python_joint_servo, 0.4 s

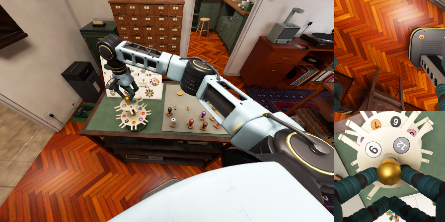R joints 86 9 -75 60 79 -100 6, 561 -38 232, 0 0 -100, 72 69 0, 20, tips 18 -18 130, 19 18 130, -19 5 126, -19 -5 125. L joints 37 130 -21 113 -53 97 -85, 292 450 398, 0 0 -100, 0 -100 0, 112, tips 19 66 131, 19 -66 131, -19 -66 131, -19 66 131. Torso joints 749. Base. Head -26 52. Camera 121 -32 622, 55 -27 -79, -44 -90 0
right.servo_j([1.501, 0.151, -1.317, 1.053, 1.382, -1.747, 0.110])
right.gripper.move(0.020)
right.move_thumb(0.018, -0.018, 0.130)
right.move_index(0.019, 0.018, 0.130)
right.move_middle(-0.019, 0.005, 0.126)
right.move_ring(-0.019, -0.005, 0.125)
left.servo_j([0.654, 2.265, -0.370, 1.976, -0.921, 1.693, -1.482])
left.gripper.move(0.112)
left.move_thumb(0.019, 0.066, 0.131)
left.move_index(0.019, -0.066, 0.131)
left.move_middle(-0.019, -0.066, 0.131)
left.move_ring(-0.019, 0.066, 0.131)
torso.move(0.749)
base.move(0.000, 0.000, 0.000)
head.move(-0.451, 0.916)

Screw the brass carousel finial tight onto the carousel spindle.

right.servo_j([1.497, 0.156, -1.308, 1.066, 1.378, -1.751, 0.200])
right.gripper.move(0.006)
right.move_thumb(0.019, 0.009, 0.116)
right.move_index(0.019, -0.020, 0.106)
right.move_middle(-0.019, -0.019, 0.110)
right.move_ring(-0.019, 0.018, 0.109)
left.servo_j([0.656, 2.264, -0.372, 1.975, -0.922, 1.692, -1.484])
